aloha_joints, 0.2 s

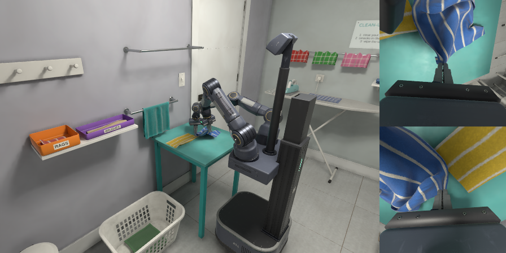R joints -3 80 34 45 -57 74 -108, 637 -28 14, 0 0 -100, 59 81 0, 2. L joints -16 48 7 93 -12 47 12, 465 -5 89, -8 -24 -97, -31 -91 26, 2. Torso joints 441. Base. Camera -467 1231 796, 62 -67 -40, -73 -68 1
[-0.274, 0.834, 0.122, 1.615, -0.215, 0.820, 0.205, 0.01, -0.052, 1.394, 0.598, 0.788, -0.987, 1.289, -1.876, 0.01, 0.441, 0.000, 0.000, 0.000]

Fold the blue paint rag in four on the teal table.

[-0.274, 0.834, 0.123, 1.615, -0.215, 0.821, 0.204, 0.02, -0.050, 1.395, 0.597, 0.796, -0.988, 1.284, -1.873, 0.03, 0.441, 0.000, 0.000, 0.000]
